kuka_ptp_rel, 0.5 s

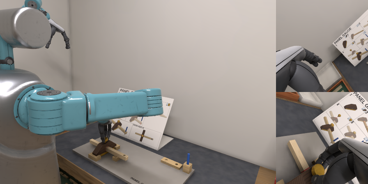R joints 95 24 -108 115 44 -64 82, 448 -15 96, -1 0 -100, 91 41 -1, 22, tips 14 28 124, 24 65 125, 6 65 126. L joints 136 55 -71 96 95 -111 42, 407 302 535, 0 0 -100, -100 0 0, 96, tips 15 12 123, 21 -106 124, 4 -106 125. Torso joints 346. Base. Camera -184 -694 553, 77 59 -23, 61 -79 4

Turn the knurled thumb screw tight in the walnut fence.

R: PTP_REL {A1 -5.56, A2 -18.38, A3 6.68, A4 -16.91, A5 12.01, A6 -38.14, A7 46.67}
R: GRIP(7.2)
L: PTP_REL {A1 0.15, A2 -0.25, A3 0.01, A4 -0.32, A5 -0.03, A6 -0.13, A7 -0.08}
SET_torso({t1 -1.3})
